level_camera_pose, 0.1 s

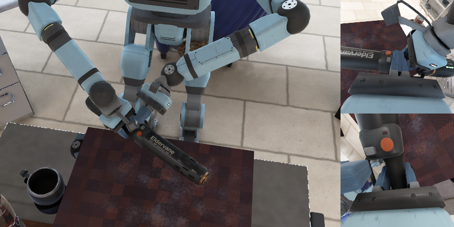R -125 1043 734, 35 93 -5, -61 19 -77, 35. L -81 979 729, -59 43 -69, -78 -6 63, 0. Camera 2135, 1 79 61, 100 -1 0
R469761434535593495439519423035 L480745432441543431422494563000

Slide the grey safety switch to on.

R469760434536593495439519423025 L480745431441543431422494563000
